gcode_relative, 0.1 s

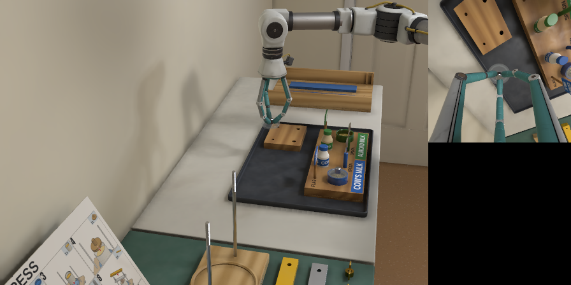R 657 -274 139, 1 0 -100, -57 82 -1, 10, tips 0 -13 199, 9 6 199, -9 6 199. Base. Camera 229 1260 836, 34 -83 -44, -93 -36 -3

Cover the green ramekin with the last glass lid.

G91 G1 X-16.5 Y-12.1 Z9.2 A0.0 B0.0 C0.0 S0.0
